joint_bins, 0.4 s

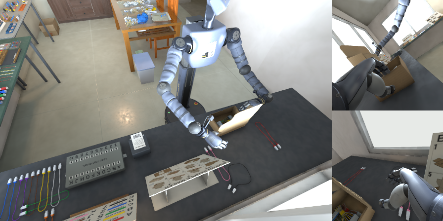R joints 62 41 -70 60 124 -42 -4, 671 -188 157, -14 74 -65, 99 17 -1, 59, tips 15 10 124, 21 84 125, 4 84 125, -13 85 122, -27 86 109. L joints 26 28 -19 63 113 -86 -97, 507 158 70, 2 -68 -73, 1 73 -68, 39, tips 15 -20 125, 21 -73 125, 4 -75 126, -12 -75 122, -28 -77 109. Torso joints 728. Base. Camera 929 -693 1012, -55 25 -80, 39 92 2

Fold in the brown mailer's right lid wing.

128 124 129 121 128 126 124 156 128 128 128 128 128 128 128 128 128 128 128 128 128 128 128 128 128 128 128 128 128 128 63 128 128 128 129 126 129 128 129 127 128 128 128 128 128 128 128 128 128 128
